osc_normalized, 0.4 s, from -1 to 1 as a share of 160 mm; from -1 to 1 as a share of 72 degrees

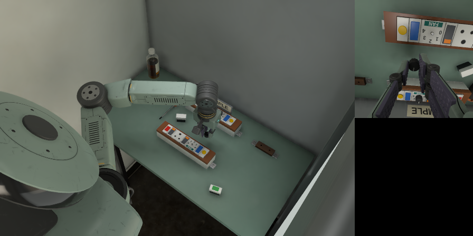R 694 11 100, 11 2 -99, -13 99 0, 18. Base. Camera 94 -374 1130, 45 40 -80, 65 -76 -1

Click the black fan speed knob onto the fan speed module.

[-0.291, 0.138, -0.030, -0.001, 0.001, 0.040, 0.85, 0.000, 0.000, 0.000]
